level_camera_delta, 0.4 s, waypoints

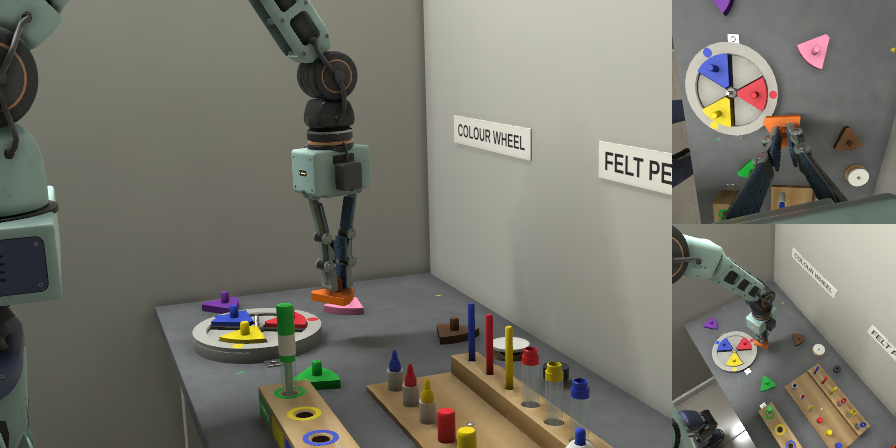R -14 338 1271, 0 100 0, 82 0 57, 11. Base. Camera 1239, -1 20 98, 100 5 0

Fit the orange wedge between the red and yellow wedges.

R430505490499559500489 B500500500
